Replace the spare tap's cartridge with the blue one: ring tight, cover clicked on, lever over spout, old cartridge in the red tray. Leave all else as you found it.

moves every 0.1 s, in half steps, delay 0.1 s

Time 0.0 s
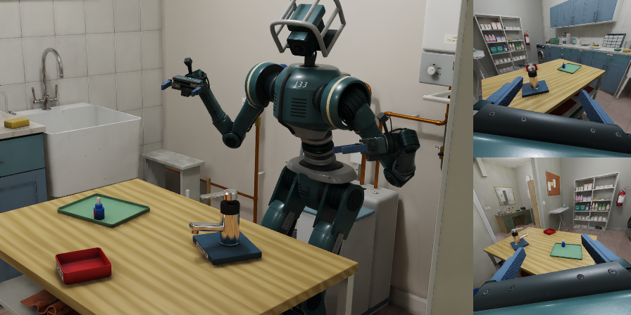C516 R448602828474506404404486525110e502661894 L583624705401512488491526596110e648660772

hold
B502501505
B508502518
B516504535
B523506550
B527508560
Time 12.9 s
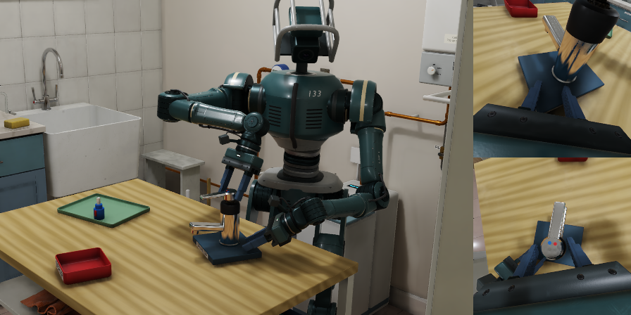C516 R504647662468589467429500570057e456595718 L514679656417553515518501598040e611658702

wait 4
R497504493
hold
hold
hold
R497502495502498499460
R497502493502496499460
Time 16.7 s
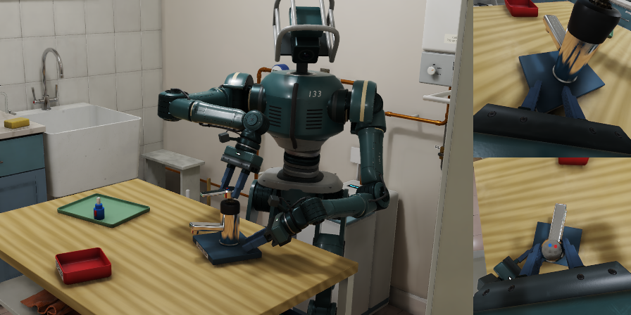C516 R503645661470589465427502568040e454594719 L514679656417554515518501598040e611658701

R498484496510504513500
R500484496502502504500
R500484496486498489500
R500484496494498496500
R498484496509502514500
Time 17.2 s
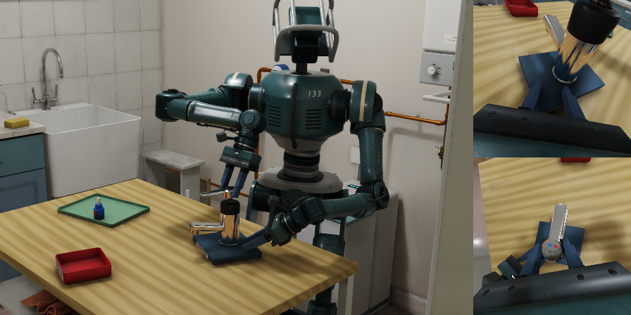C516 R503645661470589466427501568040e455594719 L513679656417554515518501598040e611658701

R500484496500502504500
R500484496486498489500e477492517
R500484496494498496500
R498484496509502514500
R498484496505502511500
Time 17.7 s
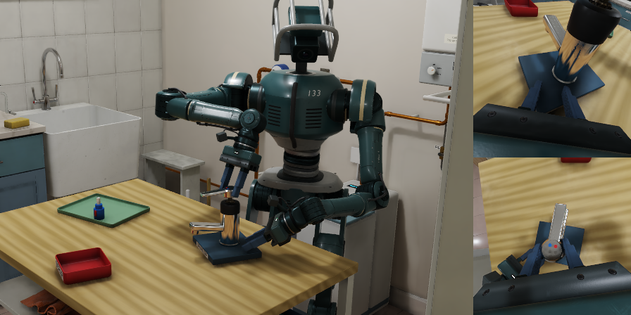C516 R503645661467589469427497568040e457593717 L513679656417554515518501598040e611658701

R500484496495500498500
R500484496492500493500
R500484496495500498500
hold
hold
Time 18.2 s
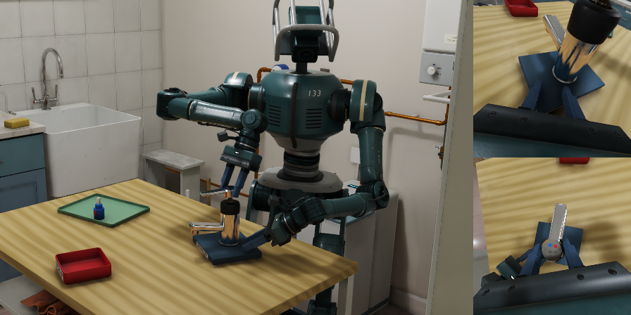C516 R503645661468589467427499568040e456593718 L513679656417554515518501598040e611658701

R500486496493498494500
R500486496489498492500
R498484496500502504500
R498484496511504515500
R500486496502500504500
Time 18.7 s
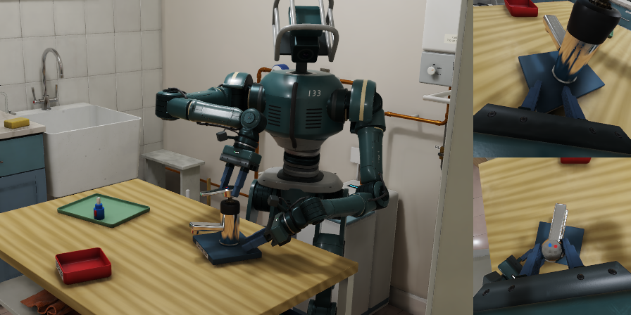C516 R503644661467589469428497569040e457593717 L514679656417554515518501598040e611658701

R500488496486496489500
R498490496495500498500
R500502500512504512500
R503504496506500504500
R501504497490496489500
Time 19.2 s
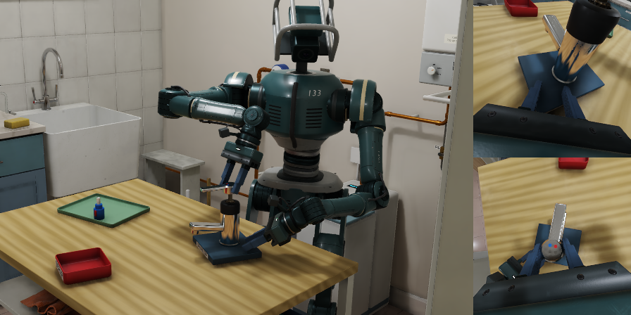C516 R503642661466588468428497569040e457592718 L514679656417554515518501598040e611658702

R496504500498500496500
R496502497511504510500
R502500495504500503500
R501500497490496489500
R496502500498500496500
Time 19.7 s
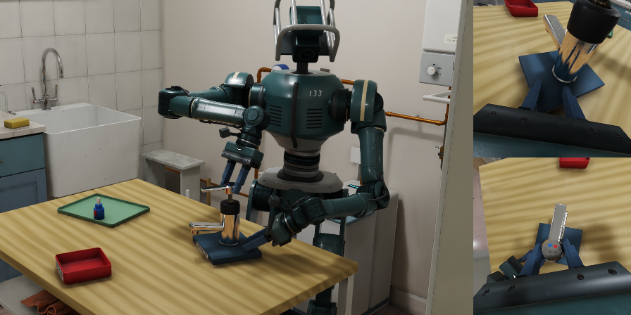C516 R503642661470588464427502568040e455593719 L514679656417554515518501598040e611658701

R496502497511504510500
R502500495504500503500
R500500496489496490500
R496502497496500497500
R498502496512504512500
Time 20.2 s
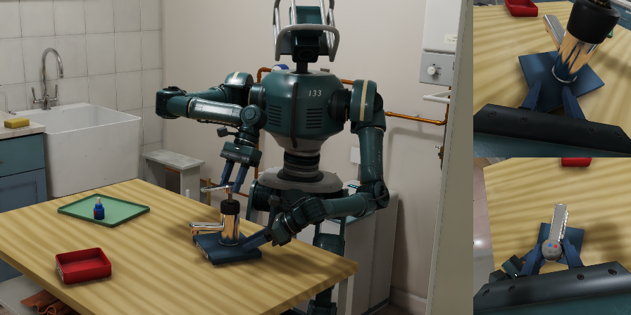C516 R503642661470588464427503568040e454593719 L514679656417554515518501598040e611658701

R502500495509502509500
R500500496496498497500
R495502498494498492500
hold
R500502496
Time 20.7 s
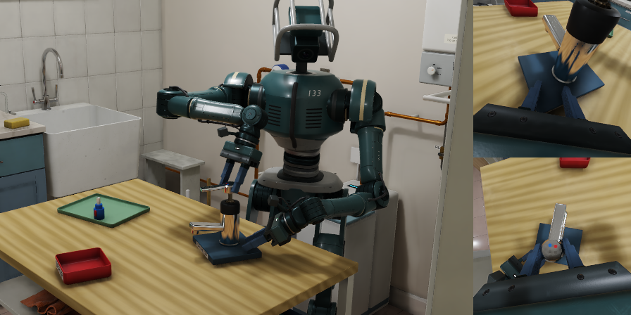C516 R503642661468589466427500568040e455592718 L513679656417554515518501598040e611658701

hold
R498500496
R498492496
R496484497e501482502
R486484507501494502500
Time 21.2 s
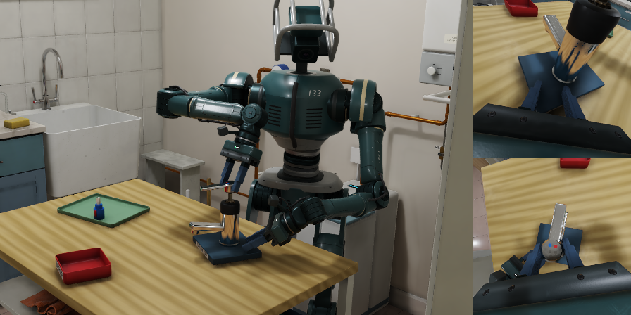C516 R503640661468589466427500568040e455591719 L514679656417554515518501598040e611658701

R469492519500488500500
R449512533502480499500
R434534544502472499500
R428552549502468499500
R429560551502468499500
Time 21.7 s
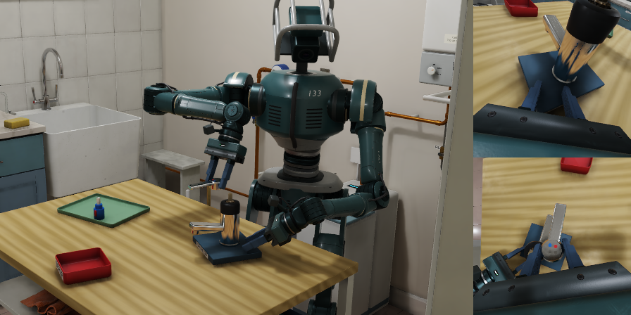C516 R489644671476589460414500552040e439594735 L514679656417554515518501598040e611658701

R434568548502468499500
R440576541502466499500
R448586535502466499500
R457592531502468499500
R467596524500468500500e486522555
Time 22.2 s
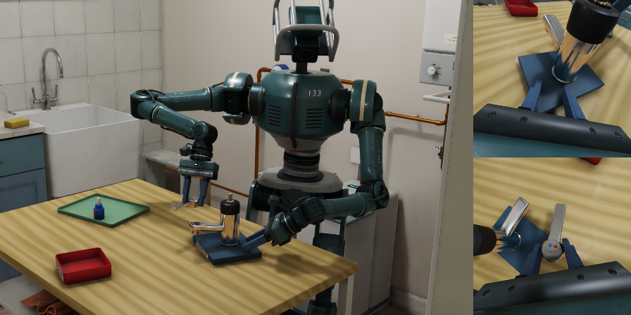C516 R474666683490589456403500523040e427603760 L514679656417554515518501598040e611658701

R478596515500470500500e492518535
R490582507502478499500e499520512
R495566503503488501500e503520496
R499546498e503514492
R500530496
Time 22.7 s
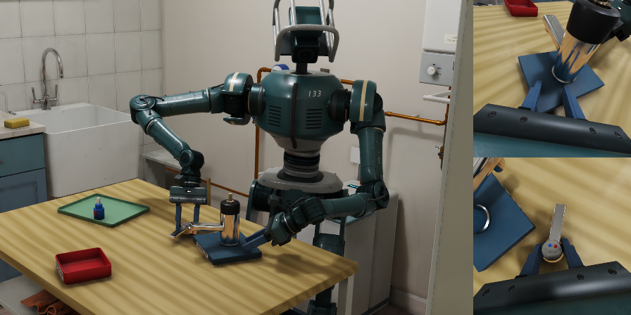C516 R471685685497589455400500506040e427607763 L514679656417554515518501598040e611658701

R498516496
hold
hold
R499508498504500498531
R498504496
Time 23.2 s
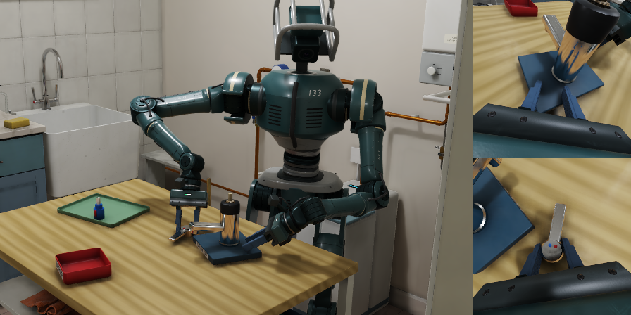C516 R471686685497589454400500506040e427608763 L514679656417554515518501598040e611658702

R500502496
hold
hold
R499498498
R499486498
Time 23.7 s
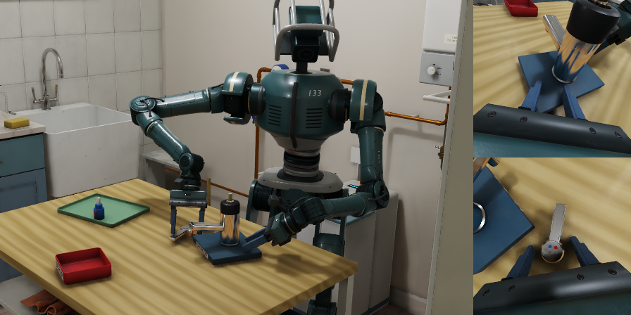C516 R471686685498589455400500506071e427608763 L514679656417554515518501598040e611658702

R498470496
R500448496500498500500
R506430493500494500500
R516420486502492499500
R527416477502490499500e502468481
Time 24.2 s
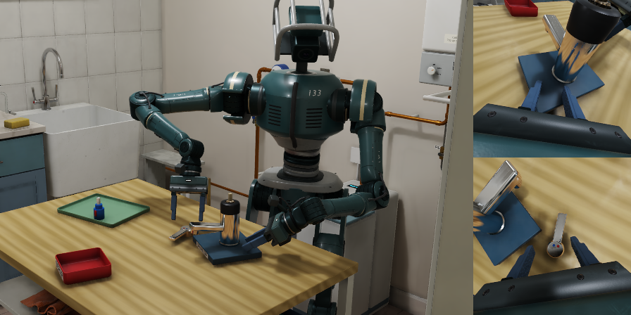C516 R472672685499589454400500503071e426604765 L514679656417554515518501598040e611658701

R539418466503488501500
R548424462503488501500
R555434457502488499500
R559442451502488499500
R565448445502488499500
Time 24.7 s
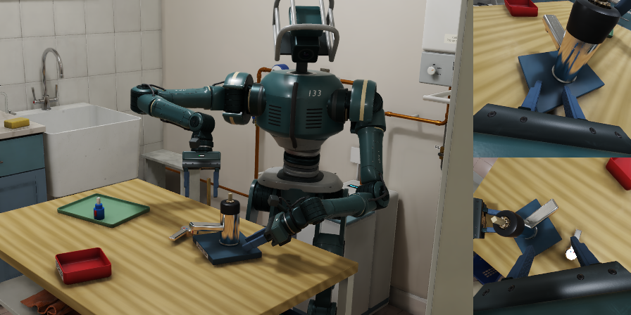C516 R484651676504590456400500492071e429597755 L514679656417554515518501598040e611658701

R569456444503488501500e540468424
R572468442501490502500
R569484445500490500500
R546518461
R518550481502496499500
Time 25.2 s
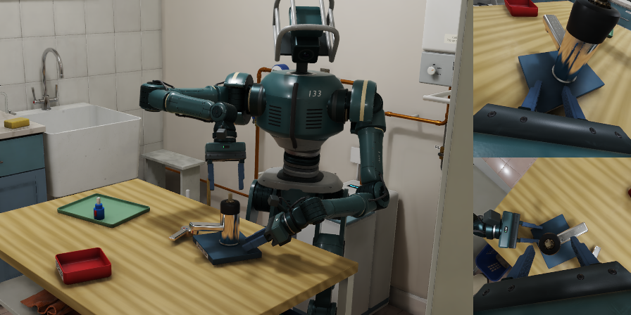C516 R504643661508590458402500482071e441591733 L514679656417554515518501598040e611658701

R502562495
R498556496
R498544496
R498530496
R499516498
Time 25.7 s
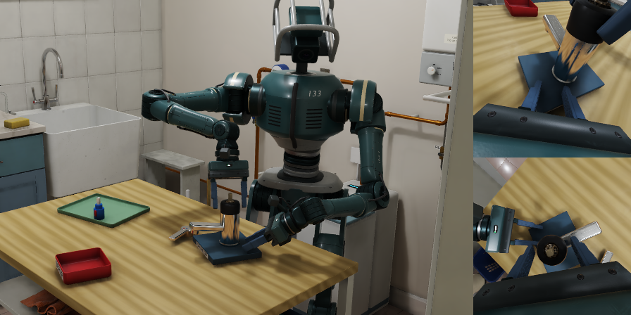C516 R504656661508590458402500481071e442597731 L514679656417554515518501598040e611658701

hold
hold
hold
hold
R498502496500500500460
R498502496500500500460
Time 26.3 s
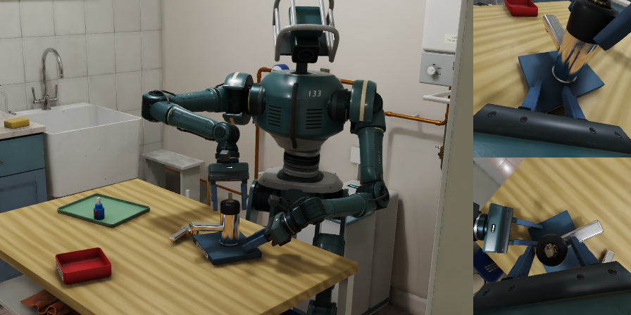C516 R505656661508590458402500481065e442598731 L514679656417554515518501598040e611658701

R498504496500500500460
R496504495500500500460
R496504495500500500490
R496504495500500500490
R496504495500500500490
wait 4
R496496495
R497490495
R497482495497502499500
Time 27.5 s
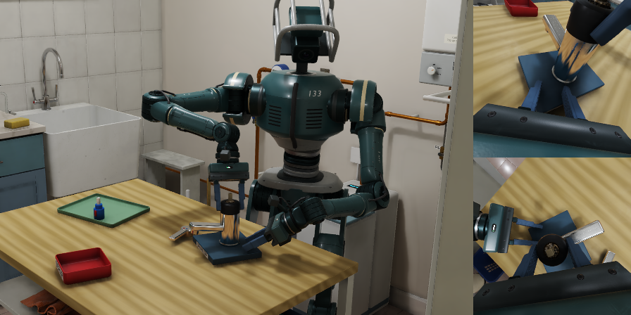C516 R505656661508590458402500480055e442598731 L514679656417554515518501598040e611658701

R497476495
R498490496
hold
hold
R498486496
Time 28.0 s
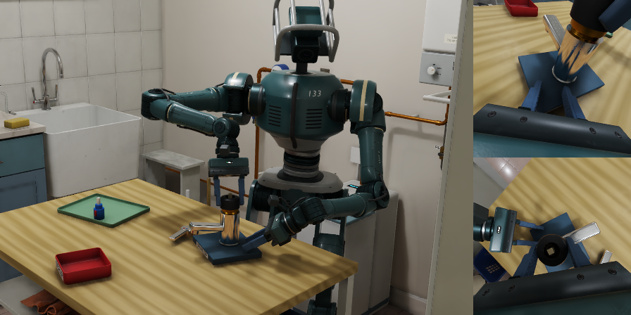C516 R505653661508590457402500481055e441596732 L514679656417554515518501598040e611658701

R498466496
R496446497e498468505
R490438502500502500500
R464446521500512500500
R436462543502520499500
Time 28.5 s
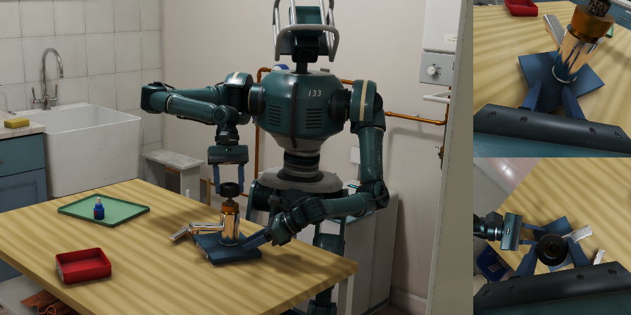C516 R503640662508589456401500483055e439590735 L514679656417554515518501598040e611658701

R420480555502524499500
R413494560502526499500
R411502559500526500500
R411508559503526501500e464510592
R413512560503524501500e473508592
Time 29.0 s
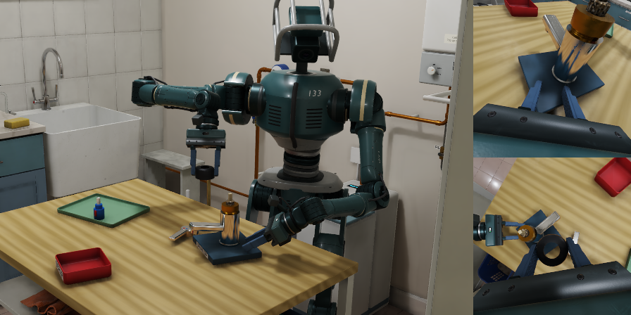C516 R480636678498589455400500506055e428591759 L514679656417554515518501598040e611658701

R413514560502524499500
R412518561502526499500
R413524559503526501500
R414526558501526502500
R415528560500526500500
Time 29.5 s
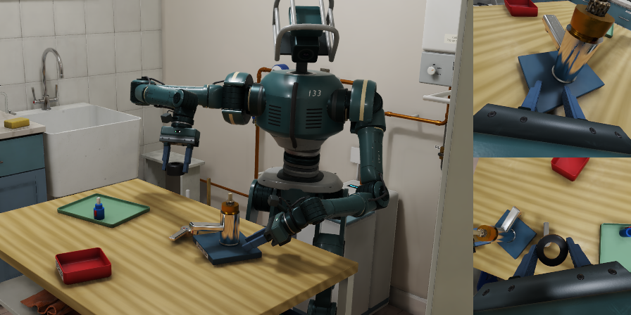C516 R459639694488590458404500527055e424595780 L514679656417554515518501598040e611658701

R415532560502524499500
R415536560502524499500
R418542556502526499500
R420546555503526501500e524514570
R423552553501526502500e523514560
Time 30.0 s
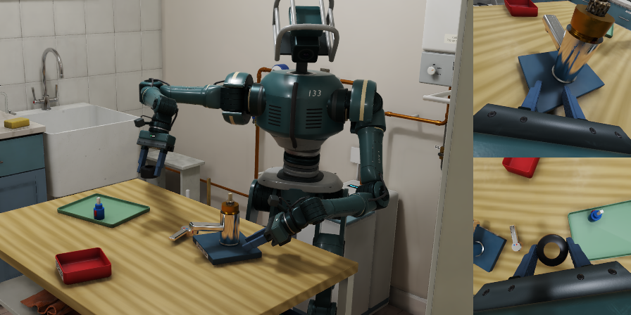C516 R436648711479590462413501549055e428600805 L514679656417554515518501598040e611658701

R427558552500524500500e524510551
R432570547502524499500
R440576541500526500500
R454586533500526500500
R466590522500522500500
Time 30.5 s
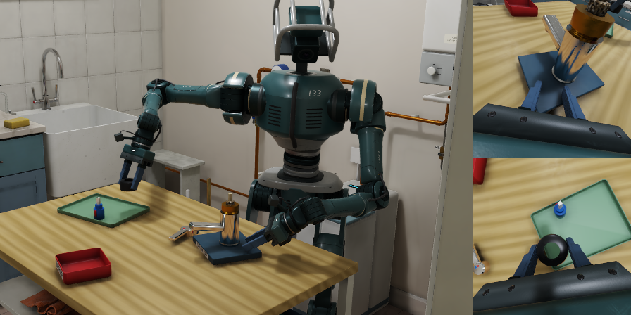C516 R416667726470590469429500570055e434601817 L514679656417554515518501598040e611658701

R481578511503516501500
R493560503
R497542499500504500500
R499528498
R499516498
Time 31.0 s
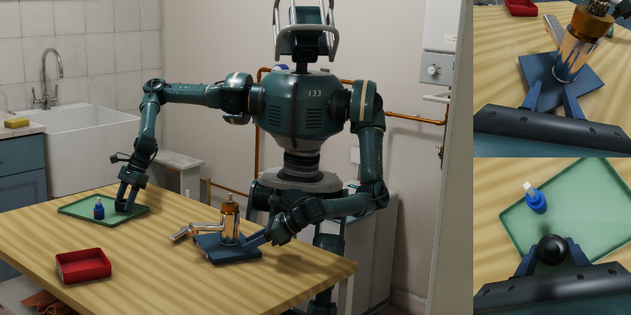C516 R413684729466590472437500577055e431601811 L514679656417554515518501598040e611658701

hold
hold
R498506496502500499513
R498504496
hold
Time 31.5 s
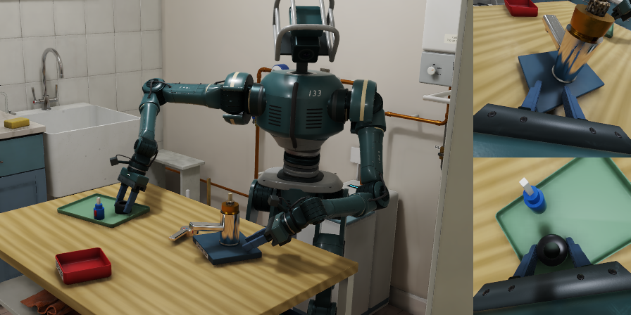C516 R413684729466590473437499577059e431600811 L514679656417554515518501598040e611658701

R500500496
hold
R498496496
R498484496
R500466496e510508522
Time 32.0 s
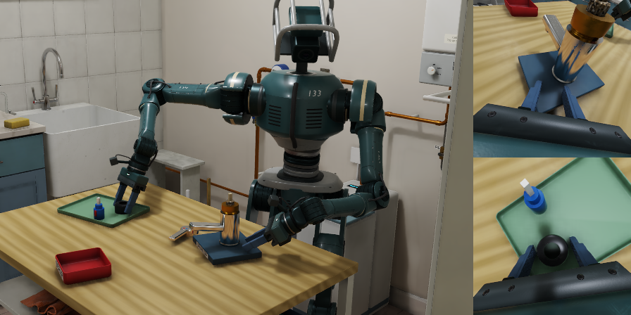C516 R412684729466590473437500577068e431601811 L514679656417554515518501598040e611658701

R502442495498502496500e513508527
R507426492499506494500e510504522
R523416483502512490500
R538414469503516488500
R552422456503518488500
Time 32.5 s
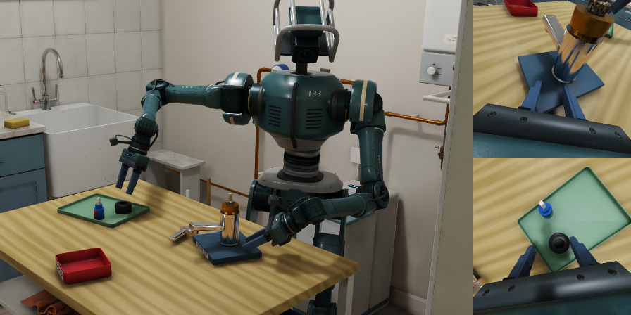C516 R417662726470592475443504582068e432602814 L514679656417554515518501598040e611658701

R562432449503518488500
R571444445503518488500
R576452440503518488500
R577460438503518488500
R580466436503518488500
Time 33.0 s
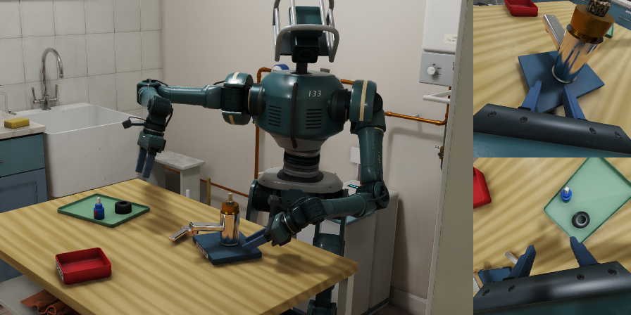C516 R437646711477596482459508591068e425598793 L514679656417554515518501598040e611658701

R582472435504518489500e494470397
R582474435504518489500
R583476432504518489500
R586484433503518488500
R584486434504520489500
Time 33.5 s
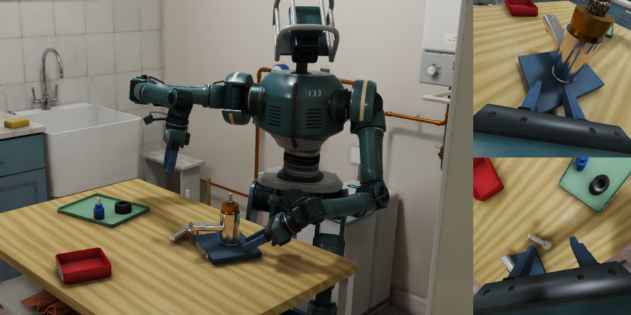C516 R458640696484598487474508596068e426592769 L514679656417554515518501598040e611658701

R584488434504520489500
R585492432504518489500e543482403
R587496431506518489500e548482409
R587500431506518489500e556486412
R585504432505518491500
